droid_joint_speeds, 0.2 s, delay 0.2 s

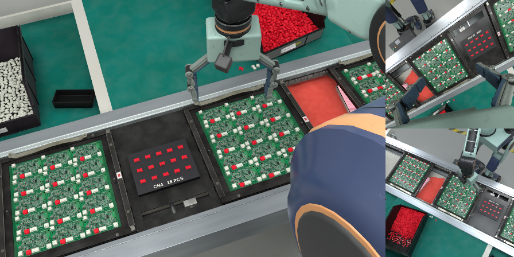R joints -29 22 2 91 -1 66 30, 466 250 238, 0 0 -100, 0 100 0, 138. Torso joints 276. Base. Camera -141 300 898, 62 4 -78, -1 -100 -6

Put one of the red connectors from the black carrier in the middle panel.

[-0.06, 0.08, -0.02, -0.06, 0.09, 0.05, 0.29, 0.29, 0.000, 0.000, 0.000, 0.00]
